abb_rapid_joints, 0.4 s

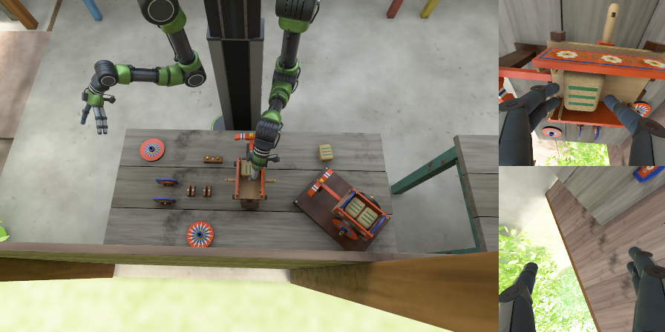R joints 66 -12 132 0 -72 -100, 334 -577 261, 78 -20 -59, 46 83 32, 126, tips 0 -75 146, 12 74 147, -12 74 147. L joints -14 -5 121 3 -73 -160, 471 82 172, 0 -27 -96, 100 1 -1, 64, tips 0 41 145, 12 -40 147, -12 -40 147. Torso joints 728. Base. Camera 882 109 1302, -35 -3 -94, -3 100 -2
T_ROB_R: MoveAbsJ [66.4,-11.8,132.3,0.3,-71.5,-100.3], vmax, fine, tool0;
T_ROB_R: g_MoveTo 126.1;
T_ROB_R: Set_thumb [0.0,-74.8,145.8];
T_ROB_R: Set_index [11.5,74.1,146.5];
T_ROB_R: Set_middle [-11.5,73.9,146.7];
T_ROB_L: MoveAbsJ [-13.7,-5.1,120.7,2.7,-73.4,-159.7], vmax, fine, tool0;
T_ROB_L: g_MoveTo 64.4;
T_ROB_L: Set_thumb [0.0,41.5,145.3];
T_ROB_L: Set_index [11.5,-40.1,146.9];
T_ROB_L: Set_middle [-11.5,-40.0,146.9];
Set_torso [727.8];
Set_base [0.0,0.0,0.0];

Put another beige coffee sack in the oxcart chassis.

T_ROB_R: MoveAbsJ [66.5,-11.9,132.4,0.4,-71.5,-100.4], vmax, fine, tool0;
T_ROB_R: Set_index [11.5,74.2,146.4];
T_ROB_R: Set_middle [-11.5,73.6,146.7];
T_ROB_L: MoveAbsJ [-7.3,-6.4,132.3,-6.7,-85.5,-149.1], vmax, fine, tool0;
T_ROB_L: g_MoveTo 73.7;
T_ROB_L: Set_thumb [0.0,46.1,145.3];
T_ROB_L: Set_index [11.5,-44.8,146.8];
T_ROB_L: Set_middle [-11.5,-44.8,146.9];
Set_base [-0.1,-0.2,0.0];
